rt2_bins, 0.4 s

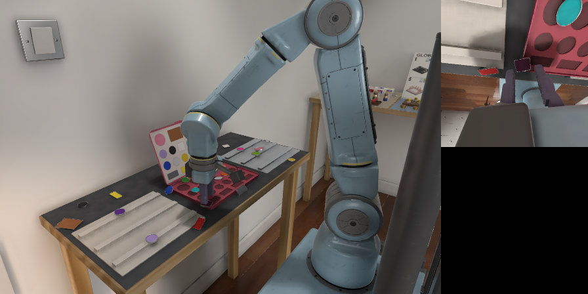R 362 167 42, 0 0 -100, 35 -94 0, 31. Camera -72 631 441, 59 -71 -38, -77 -63 -1

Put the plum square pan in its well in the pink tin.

0 129 128 117 128 128 128 145
